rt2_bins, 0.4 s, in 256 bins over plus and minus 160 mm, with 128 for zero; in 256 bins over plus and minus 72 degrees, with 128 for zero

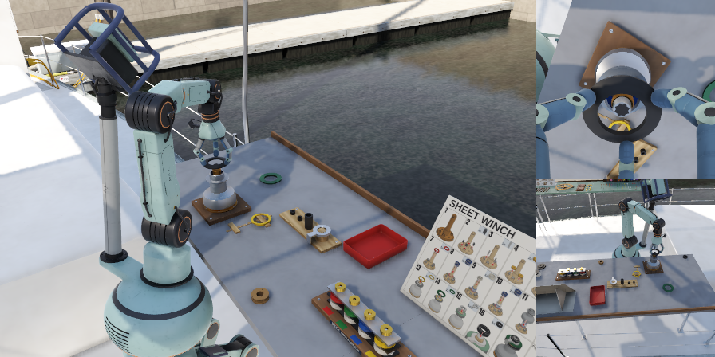R 279 93 204, 1 1 -100, 93 -36 1, 70, tips 0 -44 146, 36 18 146, -39 24 146. Base. Camera -743 -1010 941, 67 56 -49, 62 -78 -5

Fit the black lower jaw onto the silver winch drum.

0 128 129 117 127 128 128 156 128 128 128 128 128 128 128 128 128 128 128 128
